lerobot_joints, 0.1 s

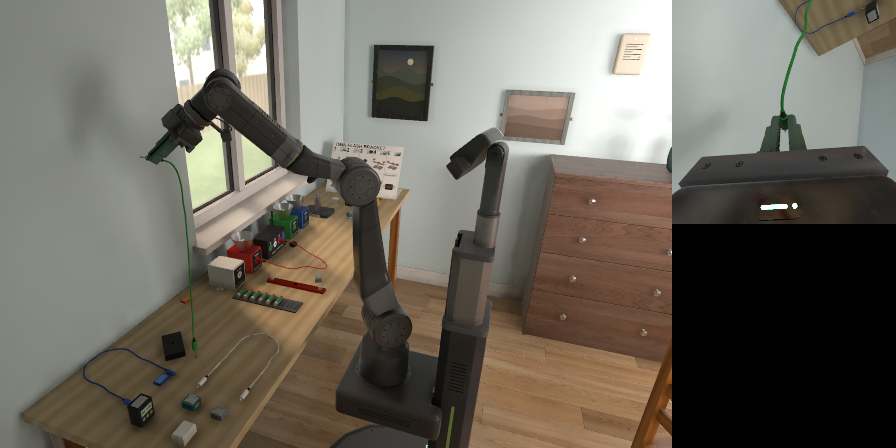R joints -35 20 27 -7 85 -23, 571 243 601, 67 32 -67, -67 64 -37, 11. Torso joints 335. Base. Camera -172 1044 870, 32 -86 -40, -94 -35 1
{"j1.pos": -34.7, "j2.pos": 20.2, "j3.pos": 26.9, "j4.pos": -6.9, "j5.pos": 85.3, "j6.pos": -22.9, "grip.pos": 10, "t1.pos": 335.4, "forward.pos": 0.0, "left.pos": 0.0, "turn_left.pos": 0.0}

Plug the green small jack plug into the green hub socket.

{"j1.pos": -35.7, "j2.pos": 17.5, "j3.pos": 27.9, "j4.pos": -8.9, "j5.pos": 77.9, "j6.pos": -22.2, "grip.pos": 0, "t1.pos": 335.4, "forward.pos": 0.1, "left.pos": -0.2, "turn_left.pos": 0.0}
